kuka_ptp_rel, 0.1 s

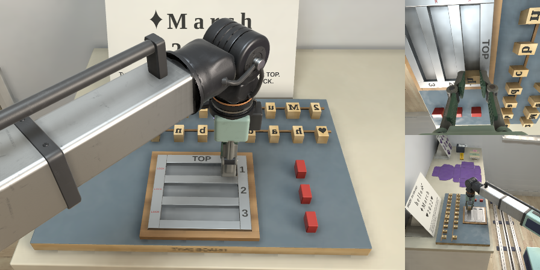R joints -46 90 149 149 0 -90 45, 576 546 63, 0 0 -100, -2 100 0, 27. Torso joints 606. Camera 551 103 584, -3 70 -72, 100 4 -1

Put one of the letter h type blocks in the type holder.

PTP_REL {A1 0.07, A2 -0.13, A3 0.8, A4 0.8, A5 0.00, A6 0.13, A7 -0.07}
GRIP(18.4)
